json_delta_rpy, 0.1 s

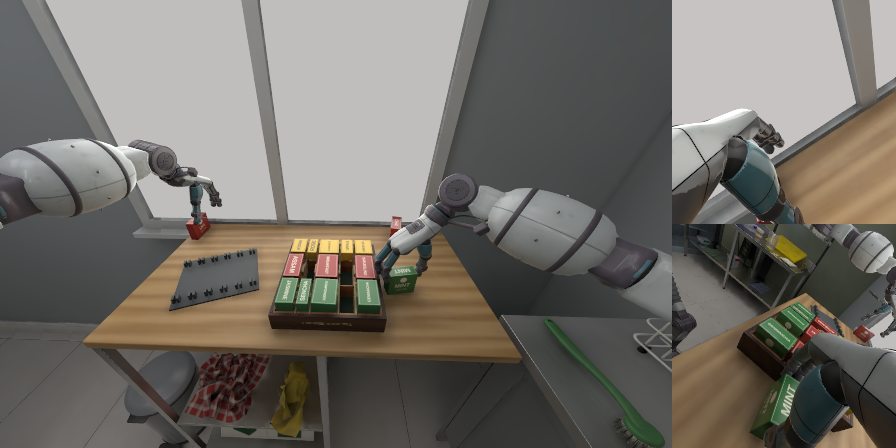R 683 -165 979, 0 1 -100, -19 98 0, 74, tips 22 11 154, 30 105 154, 5 105 154. L 925 497 1031, -1 1 -100, -100 2 1, 114, tips 21 9 153, 30 -125 155, 6 -125 155. Base. Head 2 32. Camera 222 3 1423, 85 3 -53, 3 -100 0

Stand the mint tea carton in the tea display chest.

{"right": {"grip": 0.50}, "left": {"position": {"x": 6.7, "y": 18.4, "z": -2.7}, "grip": 0.95}}
